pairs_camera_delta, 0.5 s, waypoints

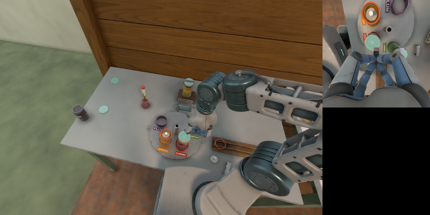R 150 93 627, 0 57 82, 85 -44 30, 11, tips 0 -16 156, 15 0 155, 0 15 156, -15 0 156. Base. Camera 757, 0 -57 -82

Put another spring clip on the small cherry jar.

position x=-41 y=+12 z=+11 rotation rx=-0.1 ry=-0.3 rz=+0.1 grip=-11 thumb thumb_x=+0 thumb_y=+6 thumb_z=-3 index index_x=-10 index_y=+0 index_z=-5 middle middle_x=+0 middle_y=-12 middle_z=-6 ring ring_x=+13 ring_y=+0 ring_z=-7 | base forward=+0 left=+0 turn_left=+0.0
